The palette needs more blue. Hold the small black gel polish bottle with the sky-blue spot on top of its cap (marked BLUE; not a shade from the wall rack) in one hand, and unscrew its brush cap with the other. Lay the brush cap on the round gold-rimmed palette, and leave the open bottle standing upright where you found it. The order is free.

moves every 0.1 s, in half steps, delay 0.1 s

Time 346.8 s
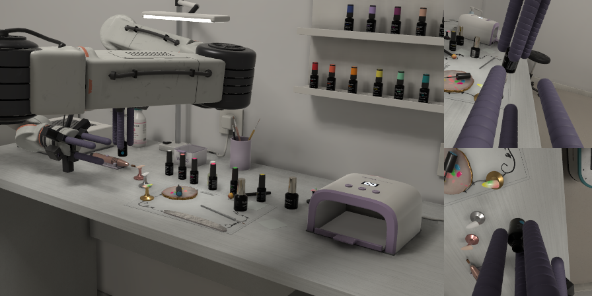C515 R448594600498600507497506400022e501538513 L429596606581500442450450429042e321517624

R582530535505476494500e499538496 L470496520
R588530533505474494500e501536492 L484498509
R592526528504474492500e500534493
R592522515504474492500 L499498498
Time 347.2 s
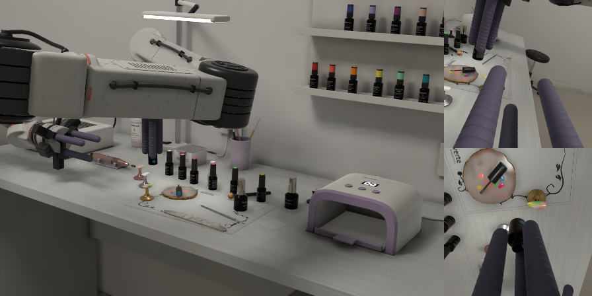C515 R467600608500600508517508402022e502546511 L425596609581500441449450430042e318516624

R593520497504474492500
R593518484504474492500e516524462
R593518474504474492500e517528457
R585520483504474492500e511524469
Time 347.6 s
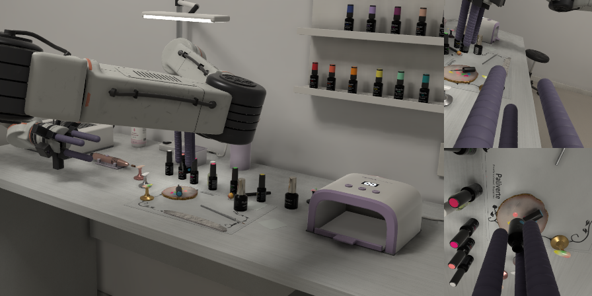C515 R485605607503599511534509407022e504549506 L425596609581500441449450430042e318516624

R577520502501474492500e500518490
R560524522501478492500e488520514
R544530534502482493500 L499498498
R527532532502488496500
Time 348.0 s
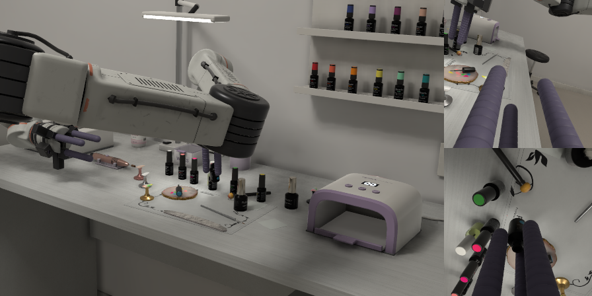C515 R501612610506599513553507415022e504554503 L425596609581500441449450430042e318517624

R515530523502492496500
R507528512
R502522506
R500512503
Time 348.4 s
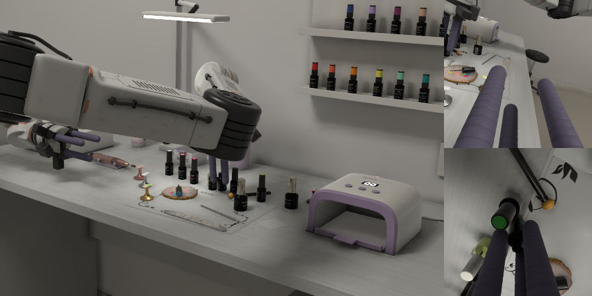C515 R504618614508599513556507417022e502556506 L425596609581500441449450430042e318516624

R500506500
hold
R500502497
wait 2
R500498497
hold
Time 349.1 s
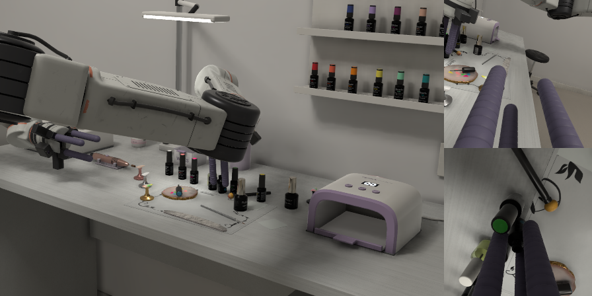C515 R504619614508599514556507417022e502557507 L425596609581500441449450430042e318516624

hold
hold
R499498498500500500510
R499498498500500500506
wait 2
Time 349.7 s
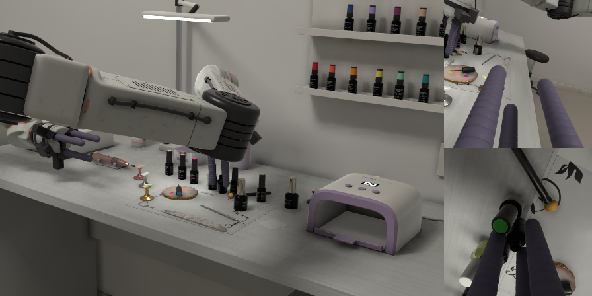C515 R504619614508599514556507417031e502557507 L425596609581500441449450430042e318516624

hold
hold
R500498497500500500516
hold
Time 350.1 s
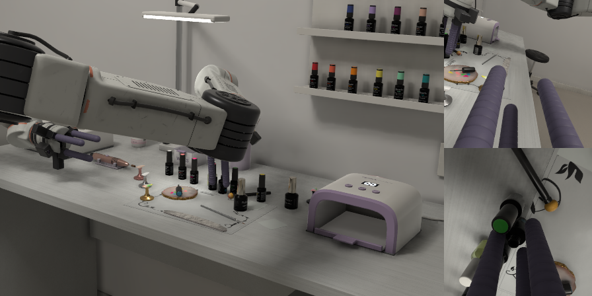C515 R504619614508599514556507417028e502556507 L425596609581500441449450430042e318516624

hold
hold
hold
R498494497
R498488494
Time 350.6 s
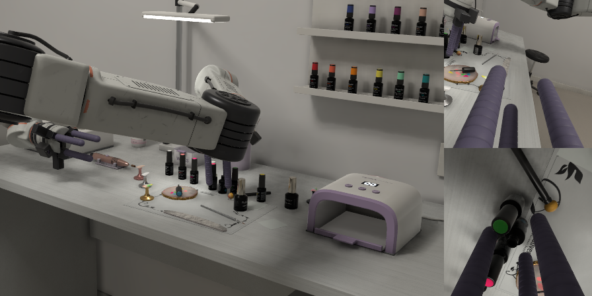C515 R504619614508599513556507417044e502556507 L425596609581500441449450430042e318516624

R497476492
R497466490
R489460479
R482458463e515492476
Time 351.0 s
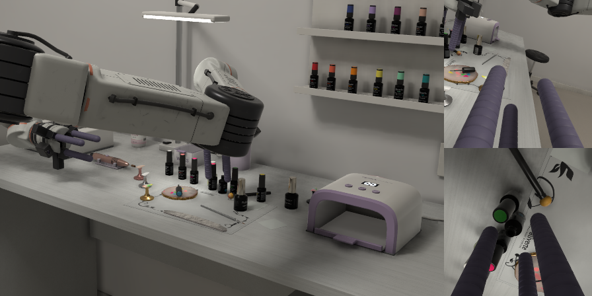C515 R503613612508599514556507417044e503554506 L425596609581500441449450430042e318516624

R474460447e519496463
R466464433
R464470430
R469474436
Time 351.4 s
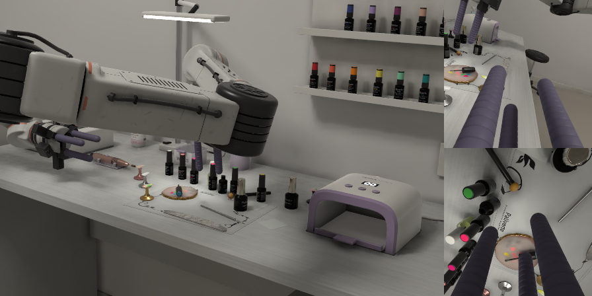C515 R496604598508599514556507417044e510550493 L425596609581500441449450430042e318516624

R476482453e511494469
R484488469e505502484
R491494484
R498496494
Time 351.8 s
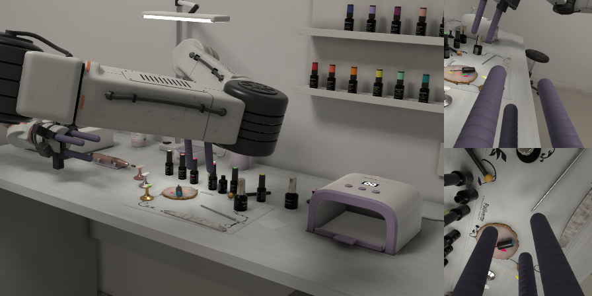C515 R492602591508599514556507417044e512549488 L425596609581500441449450430042e318517624

hold
hold
hold
hold
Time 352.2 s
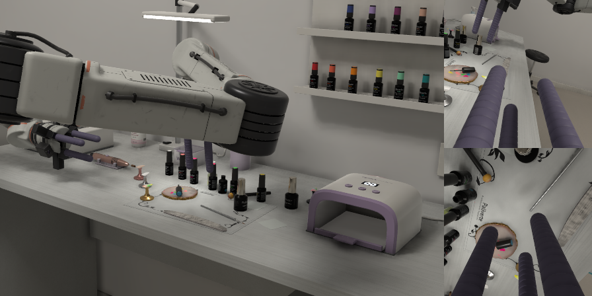C515 R492602591508599514556507417044e512549488 L425596609581500441449450430042e318517624

hold
hold
hold
hold
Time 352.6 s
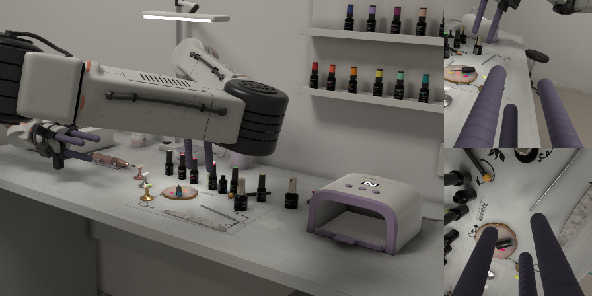C515 R492602591508599513556507417044e512549488 L425596609581500441449450430042e318517624

done
